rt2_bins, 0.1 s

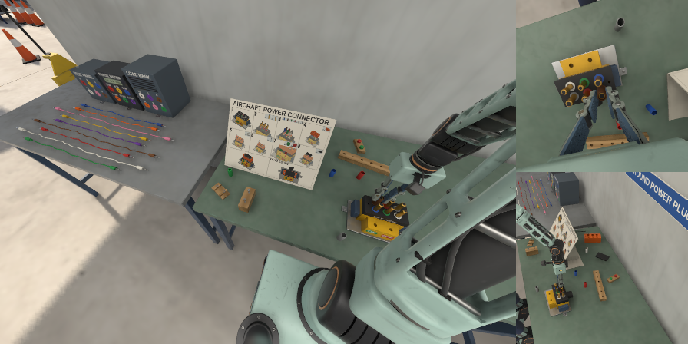R 394 -149 130, 0 0 -100, 0 100 0, 19. Base. Camera -11 160 657, 55 20 -81, 33 -94 0

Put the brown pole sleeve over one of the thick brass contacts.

0 128 128 128 128 128 128 191 128 128 128
